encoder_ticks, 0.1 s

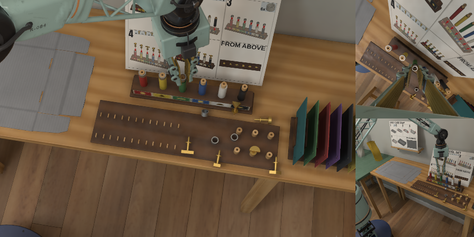R joints 33 45 85 -7 52 113, 745 -499 135, -8 -6 -100, 63 -78 0, 20. Torso joints 148. Base. Camera 216 -661 1278, 33 11 -94, 31 -95 0
2421,2564,3012,1970,2640,3330,20,148,0,0,2048

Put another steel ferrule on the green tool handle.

2398,2579,2994,1898,2672,3397,0,148,0,0,2048
